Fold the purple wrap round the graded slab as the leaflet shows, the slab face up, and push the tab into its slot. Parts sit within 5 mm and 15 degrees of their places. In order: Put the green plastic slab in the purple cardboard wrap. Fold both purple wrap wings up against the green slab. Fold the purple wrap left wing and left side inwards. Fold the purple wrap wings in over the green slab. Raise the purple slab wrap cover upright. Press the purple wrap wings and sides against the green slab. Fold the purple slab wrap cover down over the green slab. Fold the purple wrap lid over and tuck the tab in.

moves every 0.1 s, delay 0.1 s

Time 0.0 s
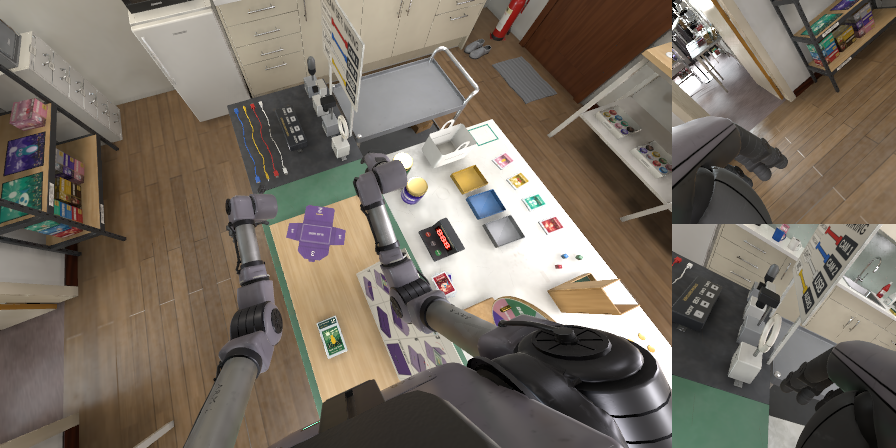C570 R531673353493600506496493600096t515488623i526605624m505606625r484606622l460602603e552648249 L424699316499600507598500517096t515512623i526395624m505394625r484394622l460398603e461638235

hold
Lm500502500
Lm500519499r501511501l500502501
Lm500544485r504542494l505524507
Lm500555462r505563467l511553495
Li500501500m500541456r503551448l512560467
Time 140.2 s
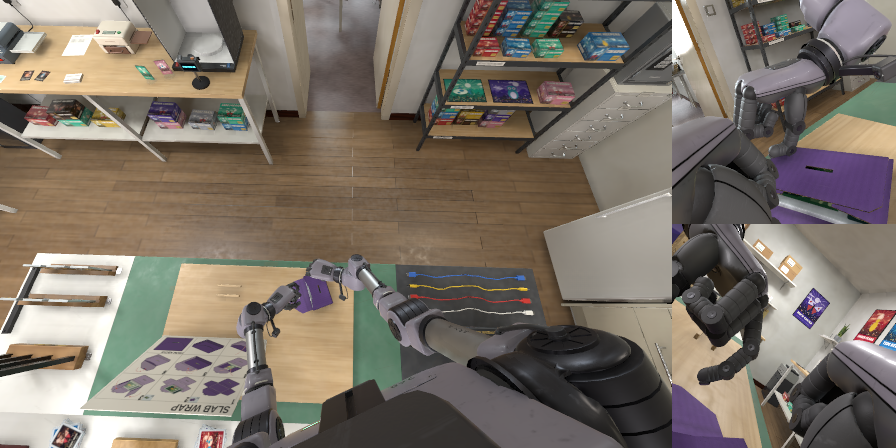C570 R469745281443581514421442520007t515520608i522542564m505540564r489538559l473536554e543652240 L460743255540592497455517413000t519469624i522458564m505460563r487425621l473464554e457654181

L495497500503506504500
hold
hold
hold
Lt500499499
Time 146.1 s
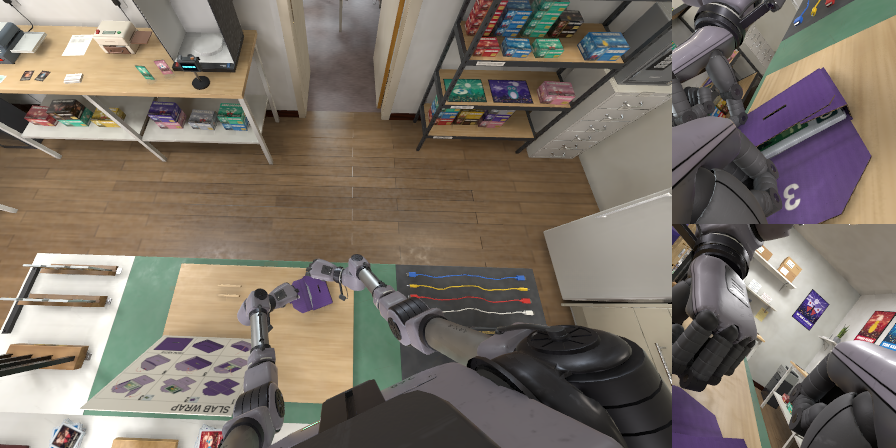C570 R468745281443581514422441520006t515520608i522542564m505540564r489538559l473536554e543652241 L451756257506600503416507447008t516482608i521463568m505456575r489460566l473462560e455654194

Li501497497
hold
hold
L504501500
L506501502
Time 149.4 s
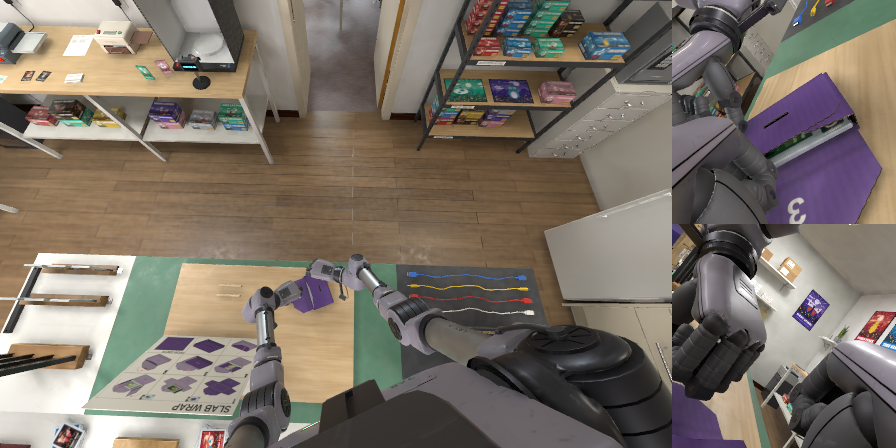C570 R468745281443581514421441519007t514519608i522542564m505540564r489538559l473536554e544652240 L456755258505600504415506447012t515484609i522459564m505456575r489460566l473462560e459654194

L498496499
L495493497
L489489495501500498500
L485486494502500497500
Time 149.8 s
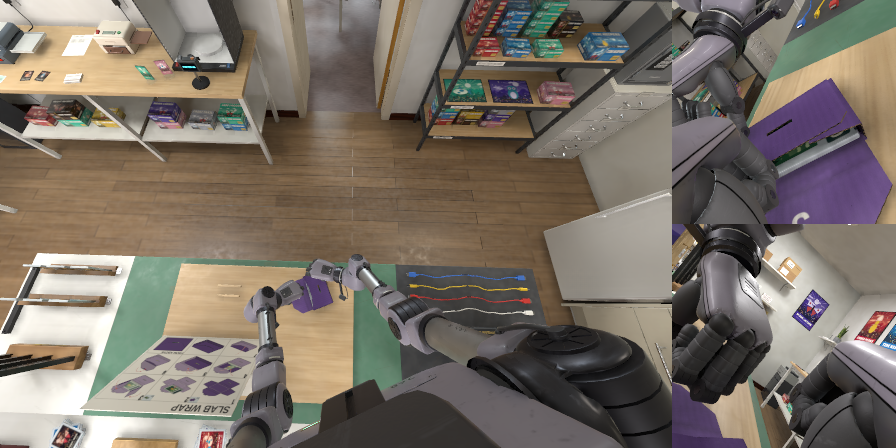C570 R468745281443581514422441519006t515521608i522542564m505540564r489538559l473536554e543652241 L457753259506600504416507447010t516483608i522459564m505456575r489460566l473462560e460654193

L489490495
hold
hold
hold
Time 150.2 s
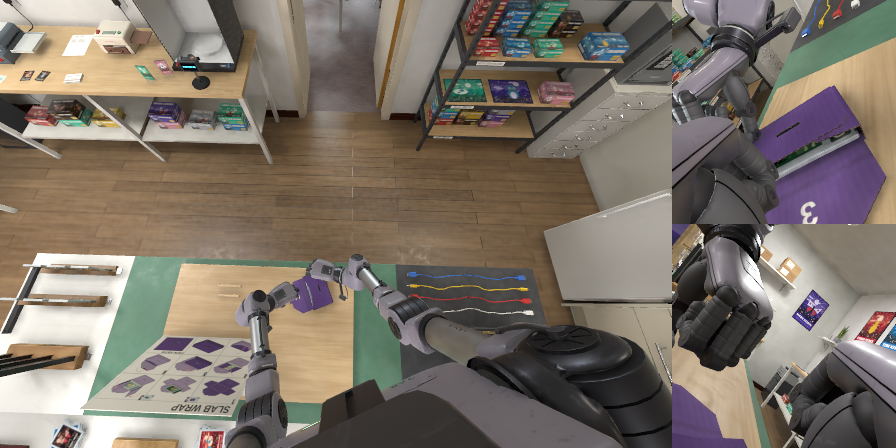C570 R468745281443581514422441519006t515521608i522542564m505540564r489538559l473536554e544652241 L453749257508599506416510447010t516483608i522459564m505456575r489460566l473462560e457654189

L495508510499499501500
L492516518498498503500
L495515516
L502512505
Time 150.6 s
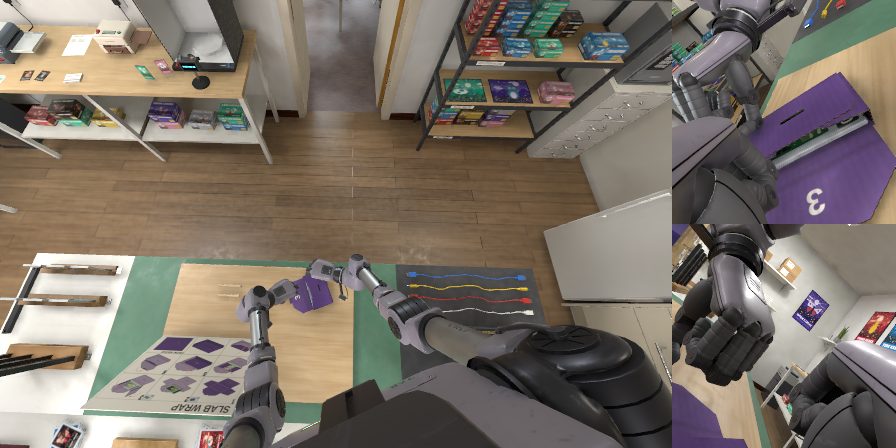C570 R468745281443581514422441519006t515520608i522542564m505540564r489538559l473536554e544652241 L451753262506600504417508445010t516483608i522459564m505456575r489460566l473462560e455654196

L505507501
L507503502
L507502502
L507501501
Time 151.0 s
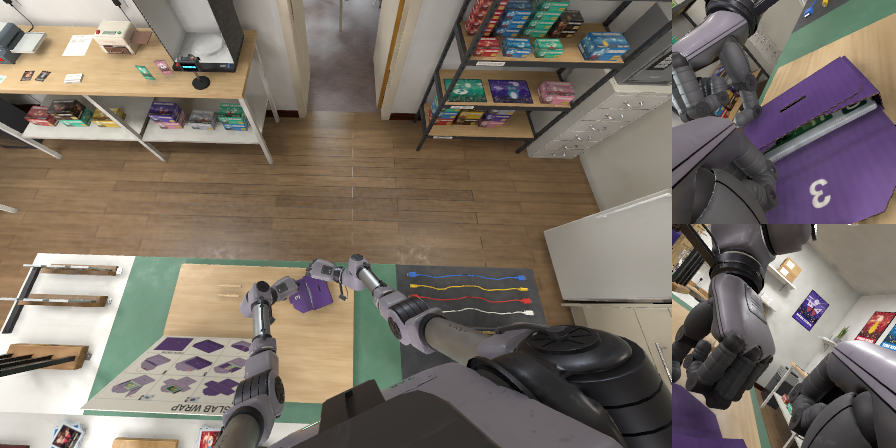C570 R468745281443581514422441519006t515520608i522542564m505540564r489538559l473536554e544652241 L452756263505600504417507445010t516483608i522459564m505456575r489460566l473462560e455654200

L506499501
L505497500501499498500
L503495500502499496500
L502494500503500495500
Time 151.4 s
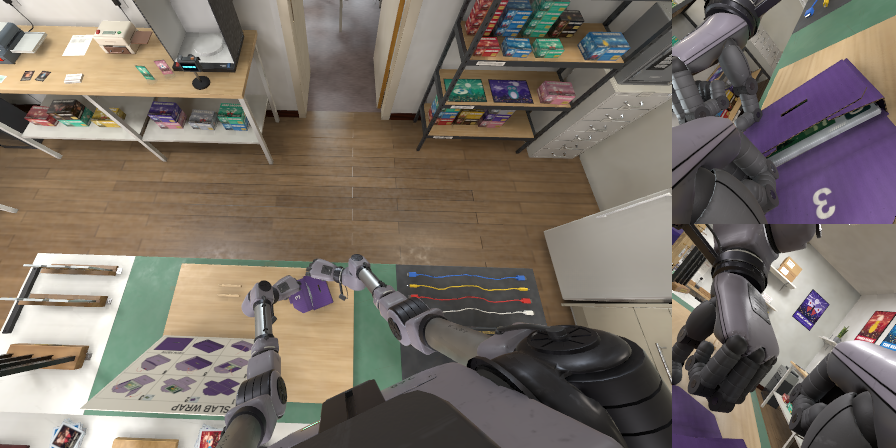C570 R468745281443581514421441519006t515520608i522542564m505540564r489538559l473536554e544652240 L453755264506600504417507445012t515484609i522459564m505456575r489460566l473462560e456654200

L503491500504500495500
L504489500504500494500
L505489501504500493500
L506488501504500493500
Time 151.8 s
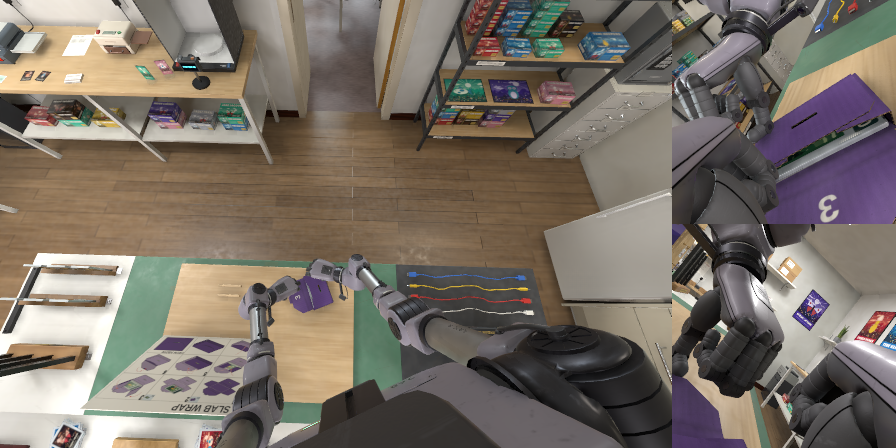C570 R468745281443581514421441519006t514520608i522542564m505540564r489538559l473536554e544652241 L454752264513599509418516446012t515484609i522459564m505456575r489460566l473462560e454654197

L508488502504500494500
L510488503504500494500
L510490503504500493500
L510492502504500493500
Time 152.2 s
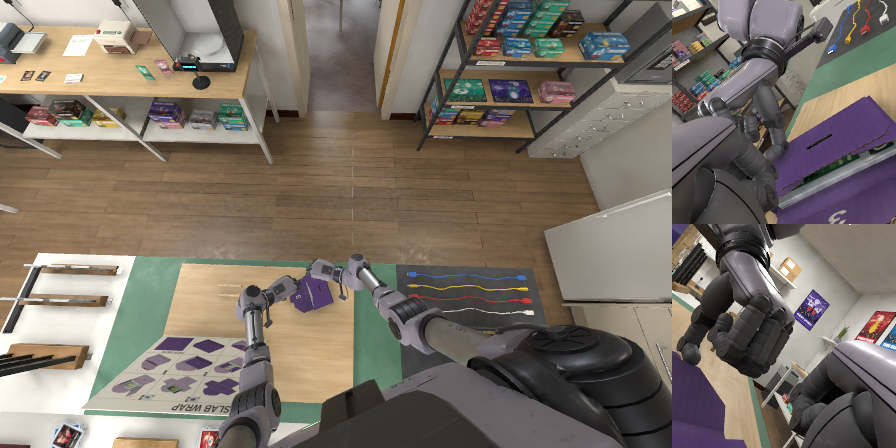C570 R468745281443581514421441519007t514520608i522542564m505540564r489538559l473536554e544652241 L456746265521597515419525447012t515484609i522459564m505456575r489460566l473462560e453654193

L507495502
L504499501501500498500
hold
hold
